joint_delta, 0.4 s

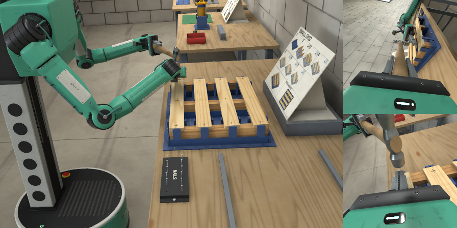R joints 32 2 -38 85 -113 64 -48, 596 153 122, 8 88 -46, 100 -9 0, 2. L joints -6 36 17 99 127 -73 11, 508 372 196, 42 -90 6, 3 -6 -100, 32. Torso joints 644. Base. Camera 647 -1528 749, -5 89 -45, 100 2 -6

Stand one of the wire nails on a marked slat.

R499497497496497495499503 L502493500495506497494468 B500500500
